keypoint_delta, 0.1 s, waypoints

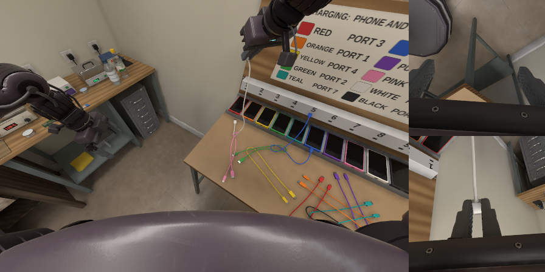R 131 198 435, -16 79 59, -96 1 -28, 11. L -359 460 287, 25 97 3, -13 0 99, 110. Base. Head 0 55. Camera 638, 0 82 57, 100 0 0

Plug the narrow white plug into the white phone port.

R483420460524440552544440568 L500500500501500500501500500 B500500500 E499499
